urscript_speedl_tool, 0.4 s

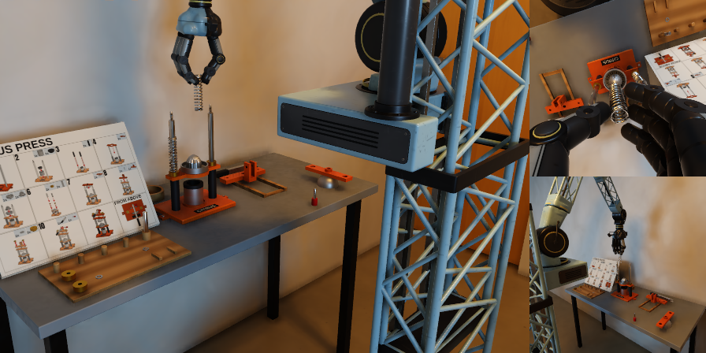R -176 232 1440, -6 100 -2, -90 -6 -42, 19, tips 0 -21 175, 30 16 177, 0 22 178, -30 16 177. Base. Camera 629, 0 34 94, 100 -1 0

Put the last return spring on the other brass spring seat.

speedl(in_tool([-0.120, -0.113, -0.066, 0.00, 0.00, 0.00]), a=5)
rq_move(247)
set_thumb([0.000, 0.000, 0.000])
set_index([0.000, 0.000, 0.000])
set_middle([0.000, 0.000, 0.000])
set_ring([0.000, 0.000, 0.000])
set_base([0.000, 0.000, 0.000])
